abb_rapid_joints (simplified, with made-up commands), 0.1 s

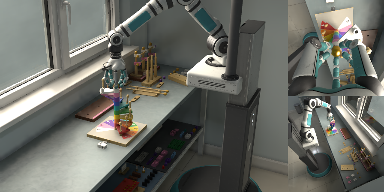R joints -41 32 93 1 55 104, 491 383 1017, 0 1 -100, 46 -89 -1, 39, tips 0 -27 146, 26 -9 146, 16 22 146, -15 23 146, -26 -9 146. Torso joints 725. Base. Camera -553 2126 1865, 41 -81 -41, -89 -45 0
MoveAbsJ [-41.3,32.0,93.0,0.5,54.6,103.6], v10, fine, tool0;
g_MoveTo 38.6;
Set_thumb [0.0,-27.3,145.9];
Set_index [26.4,-9.1,146.3];
Set_middle [15.6,21.8,146.0];
Set_ring [-15.5,23.0,146.1];
Set_little [-25.6,-8.8,146.2];
Set_torso [724.6];
Set_base [0.0,0.0,0.0];

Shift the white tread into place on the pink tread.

MoveAbsJ [-41.4,31.9,92.9,0.5,54.9,103.6], v10, fine, tool0;
g_MoveTo 38.8;
Set_thumb [0.0,-28.0,145.8];
Set_index [25.9,-8.3,146.8];
Set_middle [16.1,22.8,146.0];
Set_ring [-16.0,22.1,146.8];
Set_little [-26.2,-8.4,146.8];
Set_base [0.0,0.1,0.0];
